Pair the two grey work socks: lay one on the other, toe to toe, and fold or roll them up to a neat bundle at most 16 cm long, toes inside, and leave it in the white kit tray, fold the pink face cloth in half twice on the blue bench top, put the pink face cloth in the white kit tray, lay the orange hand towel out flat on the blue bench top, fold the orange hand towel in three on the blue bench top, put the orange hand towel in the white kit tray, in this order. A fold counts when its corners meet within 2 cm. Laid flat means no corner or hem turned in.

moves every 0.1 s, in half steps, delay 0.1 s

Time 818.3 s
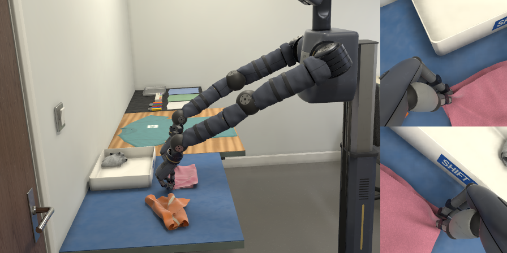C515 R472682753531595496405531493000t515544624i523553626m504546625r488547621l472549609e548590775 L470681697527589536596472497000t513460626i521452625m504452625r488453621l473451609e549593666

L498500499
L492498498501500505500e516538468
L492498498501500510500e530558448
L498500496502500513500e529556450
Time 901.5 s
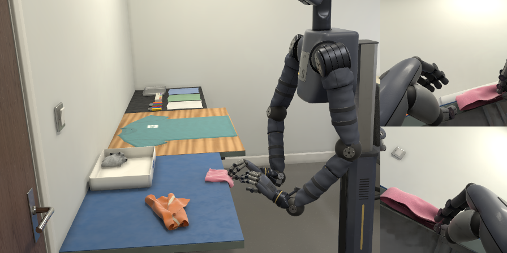C515 R537689732406529484470405500000t515536625i522549625m504549626r487548622l472553609e596633782 L549684695423522560528596501040t515481624i521425626m504426625r487425622l473423609e637638650

Rt501510497i499496499m500498499
Rt502521492i498490496m500494497
Rt503530487i498484493m501491495
Rt504532485i498483492m501490495
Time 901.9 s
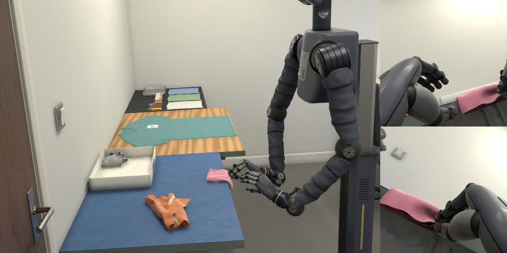C515 R537689732406529484470405500000t515538625i521549625m504549626r487547622l472549609e596633782 L549684695423522560528596501040t515481624i521425626m504426625r487425622l473423609e637638650

hold
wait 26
Rt504527488i500486494m501493496r500502500l500501500
Rt502512495i501499499m500504498r500510501l498508501
Rt502493499i502515500m500516499r500515501l499518501
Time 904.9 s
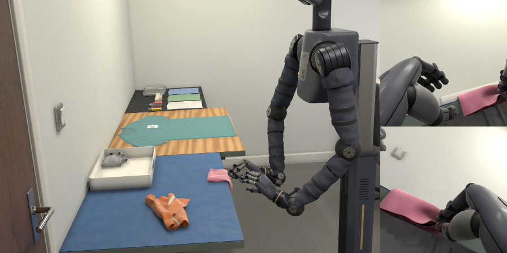C515 R537689732406529484470405500000t513539625i518549625m504550626r487548622l472550609e596633782 L549684695423522560528596501040t515481624i521425626m504426625r487425622l473423609e637638650

Rt502486500i502520501m500519500r500517500l500520500
Rt501482501i502519500m501517500r501511499l501514499
Rt500488501i501510500m501508500r500508499l501507499
Rt500496500m500502500r500505500l501503500
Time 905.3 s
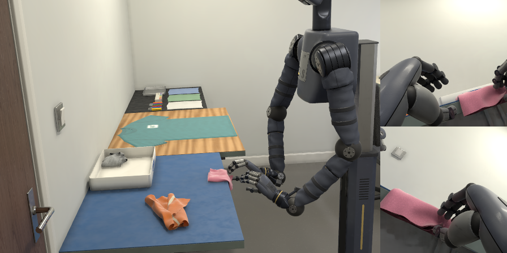C515 R537689732406529484470405500029t515526625i521569626m504569625r488565622l472570609e596633782 L549684695423522560528596501040t515481624i521425626m504426625r487425622l473423609e637638650

Ri500499500r500504500
hold
hold
hold
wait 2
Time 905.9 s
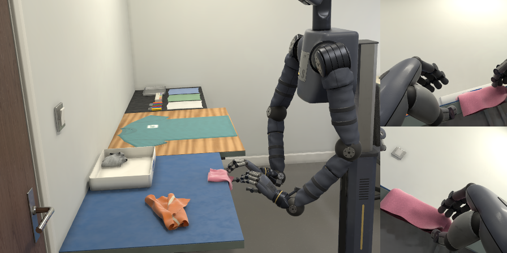C515 R537689732406529484470405500031t515524624i521569626m504570626r488570622l472572609e596633782 L549684695423522560528596501040t515481624i521425626m504426625r487425622l473423609e637638650

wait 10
Le496500491
Le490500473
R501500498 Le485500463
Le481500461
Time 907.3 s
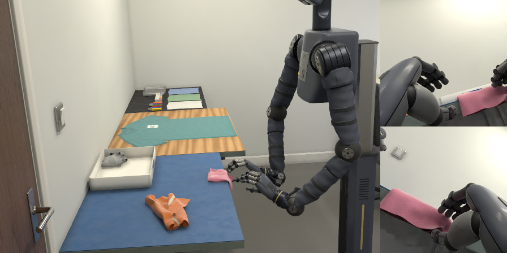C515 R537689732406529484470405500031t515524624i521569626m504570626r488570622l472572609e596633782 L549684695423522560528596501040t515481624i521425626m504426625r487425622l473423609e635638645

Le478498462
Le476498465
Le474498466
Le471498467
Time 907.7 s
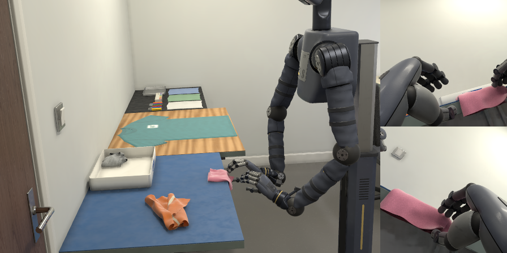C515 R537689732406529484470405500031t515524624i521569626m504570626r488570622l472572609e596633782 L549684695423522560528596501040t515481624i521425626m504426625r487425622l473423609e630637637

Le469496470
Le467496474
Le466496475
Le465494477
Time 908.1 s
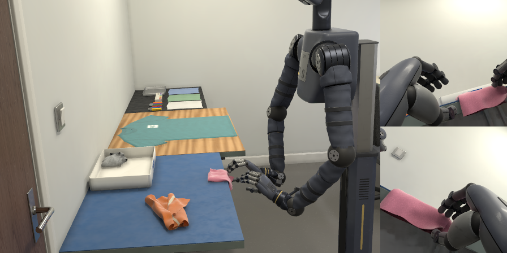C515 R537689732406529484470405500031t515524624i521569626m504570626r488570622l472572609e596633782 L549684694423522560528596501040t515481624i521425626m504426625r487425622l473423609e623636631

Le463494481
Le461494484
L499498502t500495500i500505500m500504500r500505500l500503500e465494484
L496486502499496495500t500494500i500506500m500505500r500506500l500504500e488490472
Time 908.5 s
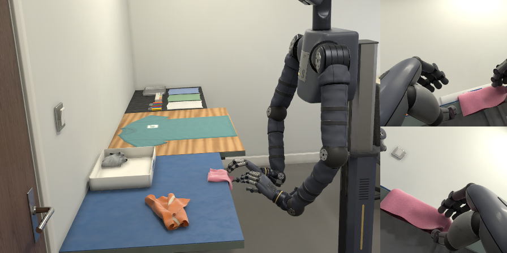C515 R537689732406530484470405500031t515524624i521569626m504570626r488570622l472572609e596633782 L549684694423522560528596501039t515480624i521426626m504426625r487426622l472423609e615634627

L494472506496492486500i500506500m500505500r500506500l500504500e514486460
L494458506494486478500t500498500i500502500m500501500l500505500e534482450
L490448508493482473500t501493499i500505499m500502500
L486450513491484472500t500498499i500503499
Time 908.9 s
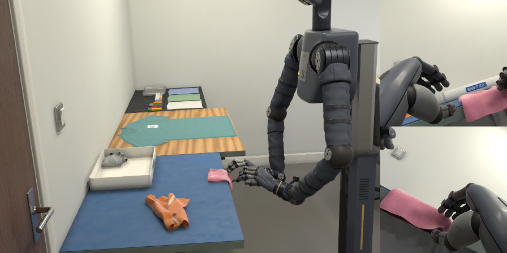C515 R537689732406529484470405500031t515524624i521569626m504570626r488570622l472572609e596633782 L547676696422537551543590501028t515475624i521432626m504430625r487432622l472429609e621631617

L481458517489486471500t501492498i500506499m500503499
L478468517488486470500t500502501i500499501m500501500
L477472519488486470500i500498501
L476474521488486470500t499504501e540510535
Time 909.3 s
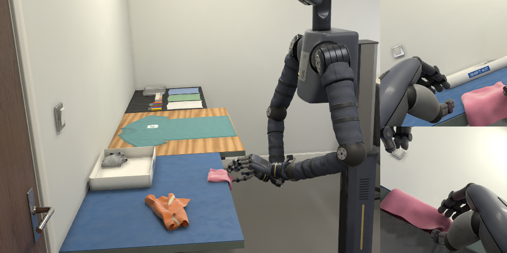C515 R537689732406529484470405500031t515524624i521569626m504570626r488570622l472572609e596633782 L543670698427556540560580499022t516471624i521435625m504433625r487432622l472430609e628630616

L476476521488486470500e535514546
L476480521488486470500e523518553
L473482522486486469500e499520553
L471486525487488467500
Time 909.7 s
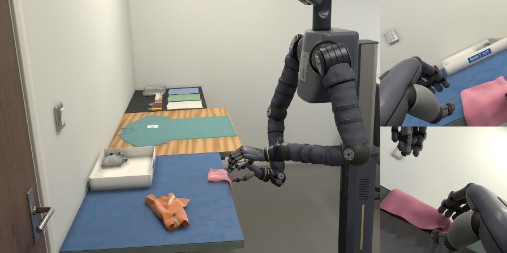C515 R537689732406529484470405500031t515524624i521569626m504570626r488570622l472572609e596633782 L537666703441577525579561500026t515474624i521433626m504432625r487432622l472430609e635634628

L470490527487490467500
L468496530485492466500
L468502535485494466500e426514552
L466508538487494467500e421510556
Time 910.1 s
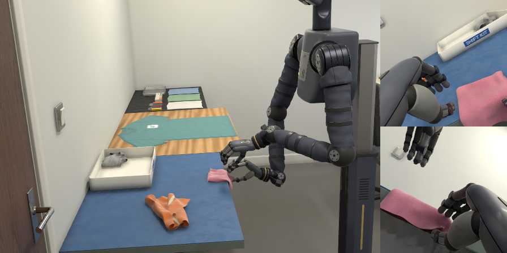C515 R537689732406529484470405500031t515524624i521569626m504570626r488570622l472572609e596633782 L531665709461591514592539501026t515474624i521433626m504432625r487432622l472430609e622638639

L462512538487494467500e426504568
L461516540488496465500
L462518541488498465500
L468522535491498472500
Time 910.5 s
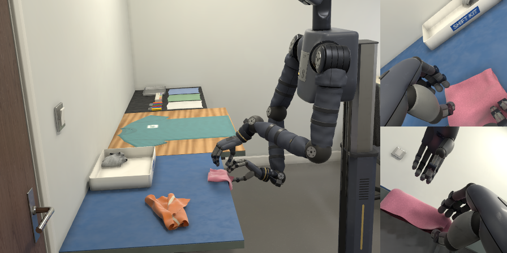C515 R537689732406529484470405500031t515524624i521569626m504570626r488570622l472572609e596633782 L524669718486599504599514502026t515474624i521433626m504432625r487432622l472430609e606637654

L475524527493498480500e447486536
L485530514495498488500e454488510
L491534504497500494500e477494500
L495538501499500497500e493498500
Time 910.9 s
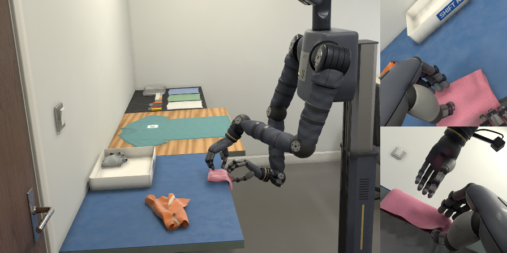C515 R537690732406530484470405500031t515524624i521569626m504570626r488570622l472572609e596633782 L520676722497600499600503502026t515474624i521433626m504432625r487432622l472430609e597635659

L496534502501500498500
L499520502
hold
hold
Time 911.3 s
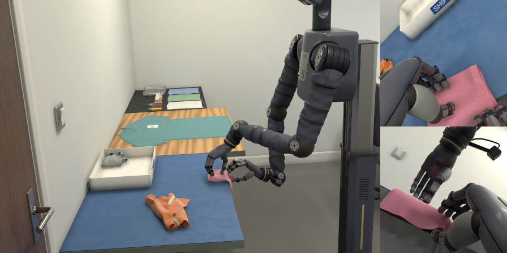C515 R537689732406529484470405500031t515524624i521569626m504570626r488570622l472572609e596633782 L520681722498600500600502502026t515474624i521433626m504432625r487432622l472430609e597635659

hold
L500502500
hold
L500504500
L500504500
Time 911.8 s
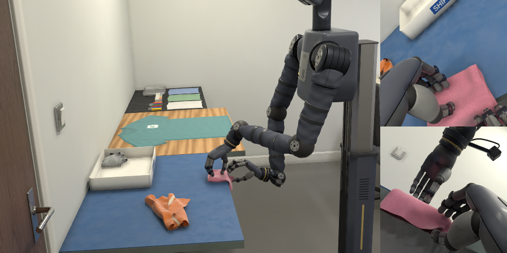C515 R537689732406529484470405500031t515524624i521569626m504570626r488570622l472572609e596633782 L520681722498600500600502502026t515474624i521433626m504432625r487432622l472430609e597635659

L500504500
L500504500
L500504500
hold
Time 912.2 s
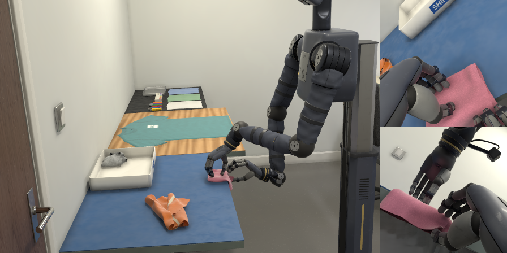C515 R537689732406529484470405500031t515524624i521569626m504570626r488570622l472572609e596633782 L520682722498600500600502502026t515474624i521433626m504432625r487432622l472430609e597635659

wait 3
L500502500
L500506500
L500506500
hold
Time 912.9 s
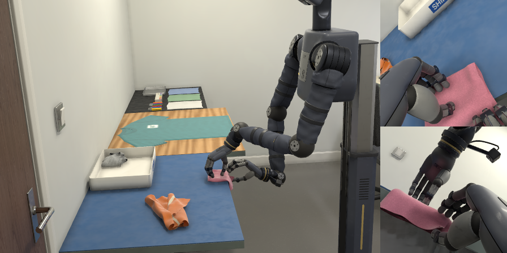C515 R537689732406529484470405500031t515524624i521569626m504570626r488570622l472572609e596633782 L520683722498600500600502502026t515474624i521434626m504432625r487432622l472430609e597635659

L501506498
Li500499499
hold
Li500498500
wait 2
R512500500t500497500i500504500m500504500r500504500l500504500 Lm500501500
R524500502
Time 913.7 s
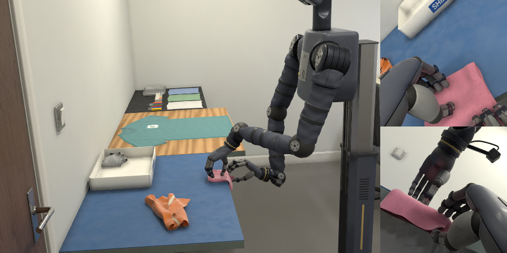C515 R537689732406529484470405500031t515524624i521569626m504570626r488570622l472572609e597633783 L520683722498600500600502502026t515474624i521433625m504432625r487432622l472430609e597635659

R533496508498494499500 Lt501500501
R533492510497490501500
R531490511497488501500t500499500 L500504500
R525490508496488500500 Lt500501500
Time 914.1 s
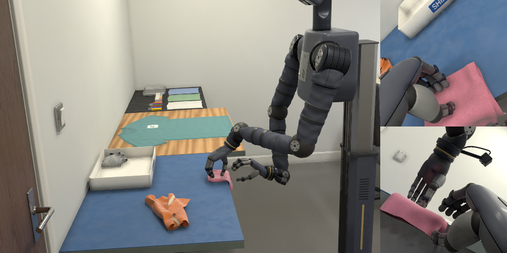C515 R544688733407529479470405499037t515521624i521573626m504574626r488574622l472576609e598632788 L520683722498600500600502502025t515473625i521433625m504433625r487432622l472430609e597635659

R513494505497492501500
hold
R500500500
Li499499501m500499500
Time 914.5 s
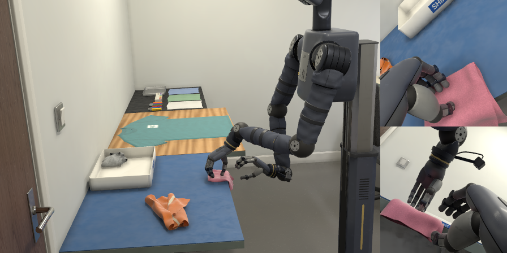C515 R547687734408529474470404499038t515521624i521573626m504574626r488574622l472576609e598632790 L520683722498600500600502502025t515473625i521433625m504433625r487432622l472430609e597635659

R500500500
L494506499
L487506499t501501500
L483506497t501501500
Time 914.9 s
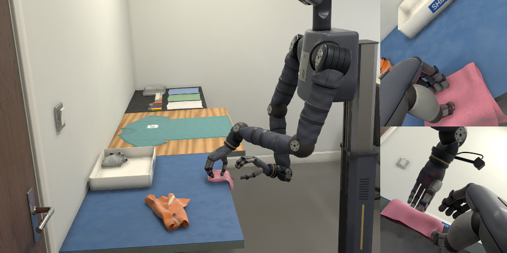C515 R547687734408529474471404499038t515521624i521573626m504574626r488574622l472576609e599632790 L519683722498600500600502502026t515474625i520433626m504433625r487432622l472430609e596635660

L480506498i501498500
L480506498i501497500
L483506497
L488506497
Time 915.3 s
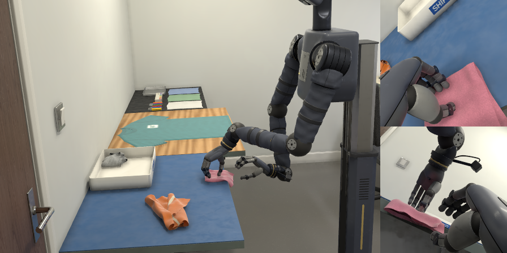C515 R547687734408529474471404499038t515521624i521573626m504574626r488574622l472576609e599632790 L515683722498600500600502502026t515475624i521434625m504433625r487432622l472430609e593634661

Lt500499500
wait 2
Li501497500
Rt500497500i500503500m500502500r500503500l500503500 L499504497t500504500i501494500m500496500r500496500l500496500
R499498502498498499500m500503500 L500486496t500510500i501487500m500489500r500491500l500491500e493498489
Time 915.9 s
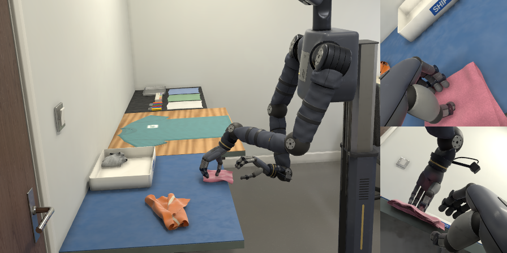C515 R547687734408529474471404499038t515520624i521573626m504574626r488574622l472576609e599632790 L514683722498600500600502502026t515474624i521432625m504432625r487432622l472430609e593634661

R498498503498496499500 L503464495499500502500t500512500i500487500m500488500e491498483
R499498506499494497500 L507448495501500505500t500508500i499495500m500494500
R499498506499494497500 L515444490503500511500t500502500i499502500m500499500
R500496504498494499500 L529456478505500519500t500499500m500502500
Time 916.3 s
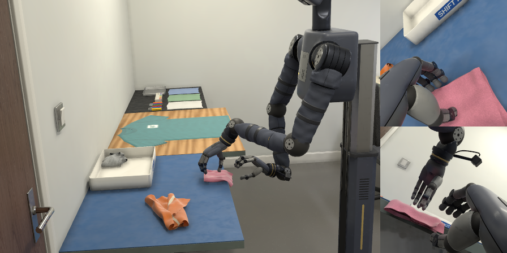C515 R547687735409530471469405499044t515518624i521576626m504577626r488577622l472579609e597630793 L515674721495600501600505502048t515485624i521420625m504422625r487423622l472421609e593634657

R500498504497496501500 L543470467510502527500t500498500
R500498504497496501500 L548476461511504532500
R501498503498494499500 L551476460510504534500
R498498503498494499500 L551482465510504534500
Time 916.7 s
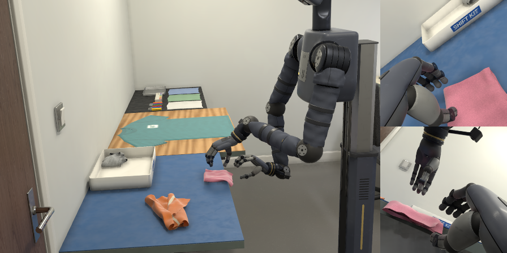C515 R547686736410529467469405500044t515518624i521576626m504577626r488577622l472579609e597630795 L523667714474596508597526501044t515483624i521424625m504423625r487423622l472421609e607637642

R497500505 L548490470513504533500
R497500505500496500500 L543500474513506533500
R498500503500496500500 L540506479510508534500
R496500502497496501500 L537514485510508534500
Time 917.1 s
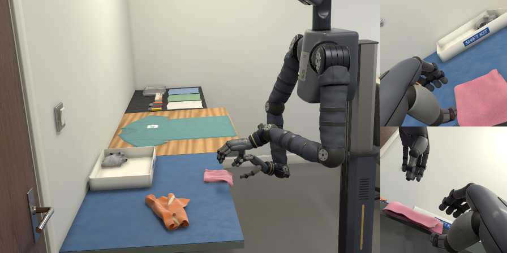C515 R546686737412529464469405499044t515518624i521576626m504577626r488577622l472579609e596629796 L532665708452586517587549501044t515483624i521424625m504423625r487423622l472421609e621636630

R498500503497496501500 L532520489510510534500
R498498503498496499500 L530526492510512534500
R496500502500496500500 L529530494509510533500
R496500502500496500500 L528530496509510533500
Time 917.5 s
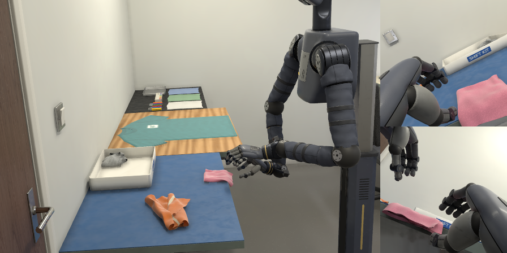C515 R546686737413529461469405500044t515518624i521576626m504577626r488577622l472579609e595628796 L539668706433569527572570500044t515483624i521424625m504423625r487423622l472421609e628634624

L524530498511512532500
R496500502498496499500 L522532499511512532500
R495500501497496501500 L521534500509510533500
R490500501499496502500 L511542504507508532500
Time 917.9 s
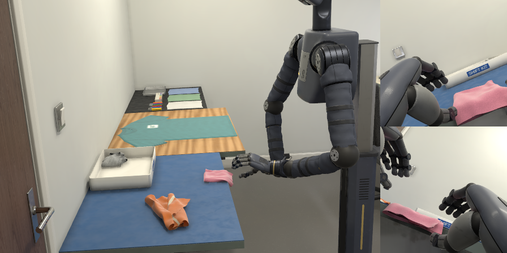C515 R545686738414529458469405499044t515518624i521576626m504577626r488577622l472579609e595628796 L544675706421549537552585500044t515483624i521424625m504423625r487423622l472421609e623634625

R487500499498496499500 L499550509504506528500
R487500499498496499500 L487550514502504524500
R487502499 L485546514501502519500e454512575
L488530509499500509500e467504548
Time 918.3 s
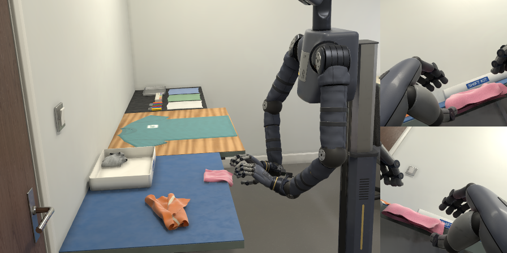C515 R542686737415528455469405499044t515518624i521576626m504577626r488577622l472579609e593628796 L543684708414530542533594501044t515483624i521424625m504423625r487423622l472421609e613638640

hold
R500498500
hold
hold
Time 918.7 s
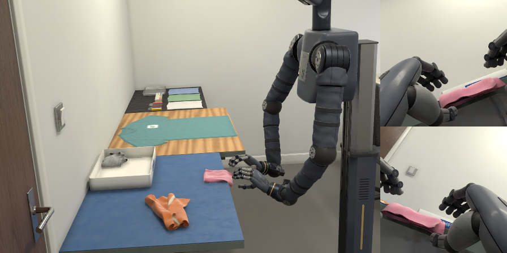C515 R542686737415528455469405500044t515518624i521576626m504577626r488577622l472579609e593628796 L542686709414528542531595501044t515483624i521424625m504423625r487423622l472421609e612638642

hold
R484508495500498500500 L483508506
R468516491 L468512511
R463512488 L462508513
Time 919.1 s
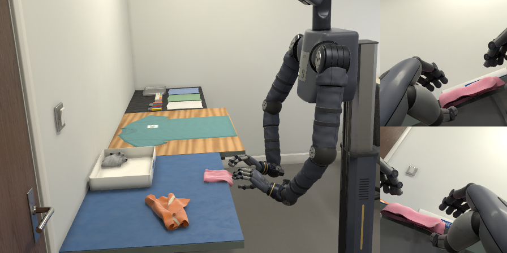C515 R539687736415528455469405499044t515518624i521576626m504577626r488577622l472579609e592629793 L540688710414528542531595501044t515483624i521424625m504423625r487423622l472421609e610638645

R465504489500500500500 L464504509
R470496492 L471496506
R478490494 L478490506
R491484495 L489484503
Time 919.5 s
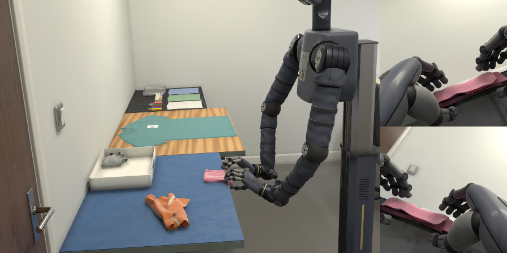C515 R532688734415528454469405499044t515518624i521576626m504577626r488577622l472579609e590628790 L532688712414528542531595501044t515483624i521424625m504423625r487423622l472421609e606637648

R501480498 L499478502
R504484500 L503484499
hold
hold
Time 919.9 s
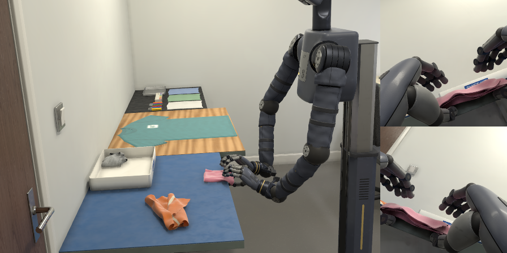C515 R532684734415528454469405499044t515518624i521576626m504577626r488577622l472579609e589627793 L532684712414528542531595501044t515483624i521424625m504423625r487423622l472421609e607637645

hold
Rt500506500i500494500m500494500r500495500l500496500 L502500501t500495500i500505500m500505500r500506500l500504500
R503502499
R504502500i500494500m500494500r500495500 L504500500i500505500m500505500r500506500l500504500
Rt500505500i500494500m500494500r500495500l500496500 Lt500496500i500505500m500505500r500506500l500504500
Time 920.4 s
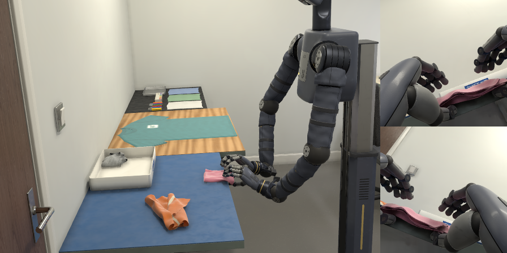C515 R532685734415528454469405499034t515523624i521571626m504572626r488573622l472575609e589627793 L532684712414528542531595501036t515479624i521428625m504428625r487428622l472425609e607637645

R502500501t500504500i500494500m500494500r500495500l500496500 L503502499t500496500i500505500m500505500r500506500l500504500
R503500499t500504500i500494500m500494500r500495500l500496500 Lt500496500i500505500m500505500r500506500l500505500
R503500499t500504500i500493500m500494500r500495500l500495500e495498497 L502500501t500496500i500505500m500505500r500506500l500505500
R502500501t500505500i500494500m500494500r500495500l500495500 L503500502t500496500i500505500m500505500r500506500l500505500
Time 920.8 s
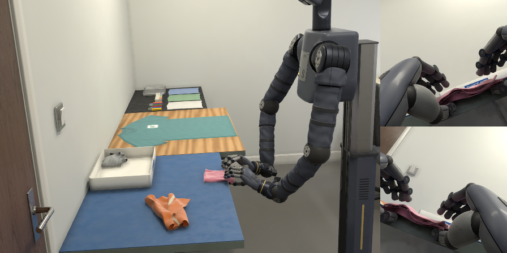C515 R533685734415528454469405499023t515527625i521564626m504565626r488567622l472571609e589627793 L532685712414528542531595501026t515475624i521434625m504433625r487435622l472430609e607637645

R502500501t500505500i500493500m500494500r500495500l500495500 Lt500495500i500505500m500505500r500506500l500505500
R503502499t500505500i500493500m500494500r500495500l500494500 L503500499t500495500i500505500m500505500r500506500l500506500
R503502499t500505500i500493500m500494500r500495500l500494500 L503500499t500495500i500505500m500505500r500506500l500506500
R503502499t500505500i500493499m500494499r500495500l500494500 L503502499t499495500i500505500m500505500r500506500l500506500
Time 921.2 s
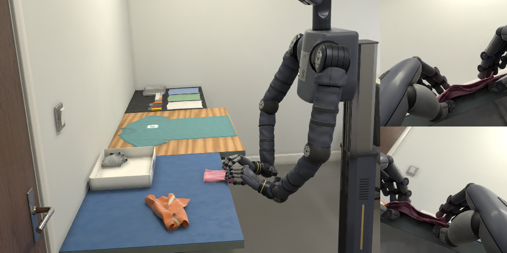C515 R533685734415528454469405499009t515533625i521556626m504557626r488561622l472564610e589627793 L533685712414528542531595501015t516470625i521440626m504439625r487442622l472436609e608637645

R503500499t500505500i500493499m500494500r500495500l500494500 Lt499495500i500506500m500505500r500506499l500506500
R503500499t500505500i499493499m500494500r500495500l500494500 L503500499t500494500i500506500m500505500r500506499l501506500
Rt500507499m500494499r500495500l500494500 Lt500494500i500507500m500505500r500506500l501506500
Rm501493498r500495500l501494500 Lt500494500i500507499m500505500l500506500
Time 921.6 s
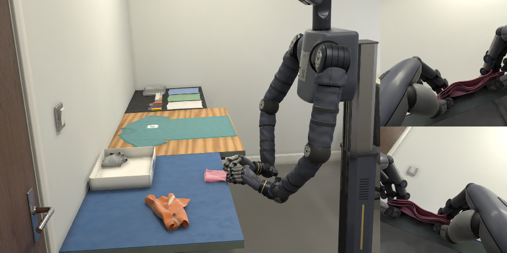C515 R534685734415528454469405499003t515534626i522551626m503553627r488555622l472557610e589627793 L534685712414528542531595501004t515465625i521445626m504445626r487449622l472444610e608637645

Rt500509497i499495498m501495497r500493500l501493500 Lt500493499i500508498m500506499l500506500
Rt501514496i499492497m501494497 Lt501492499m500507499r501503499
Rt501517495i499490497m501493497 Lt501492498i499505499m500503499
L500502500500500500500t501486496i499507497m500504497
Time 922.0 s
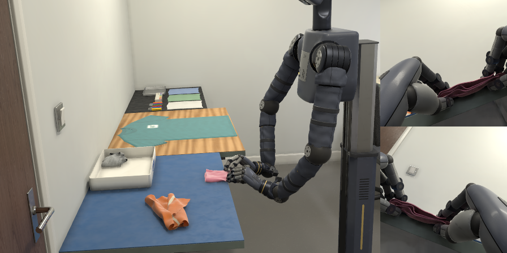C515 R534685734415528454469405499002t515534626i521550626m504552627r487549623l473549610e589627793 L534685712413528542531595501002t514465626i522448626m504448627r487450623l472450610e608637645

Lt502481494i499509496m501505496
Lt502480494i499510497m501506497
Lr501504498
hold
